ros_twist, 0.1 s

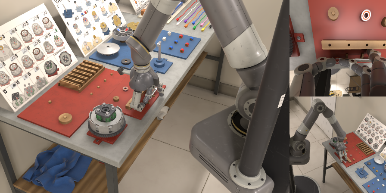R 479 104 23, 2 -7 -100, 45 -89 7, 8, tips 0 -18 159, 30 95 176, 0 14 161, -30 95 176. Base. Camera -366 689 862, 65 -45 -61, -57 -82 1

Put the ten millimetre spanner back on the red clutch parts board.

twist: {linear: {x: 0.000, y: 0.000, z: 0.000}, angular: {x: 0.00, y: 0.00, z: 0.00}}
gripper: {position: 0.015}
thumb: {thumb_x: 0.000, thumb_y: -0.022, thumb_z: -0.009}
index: {index_x: 0.000, index_y: 0.000, index_z: 0.000}
middle: {middle_x: 0.000, middle_y: 0.026, middle_z: 0.000}
ring: {ring_x: 0.000, ring_y: 0.000, ring_z: 0.000}
cmd_vel: {linear: {x: 0.000, y: 0.000}, angular: {z: 0.00}}
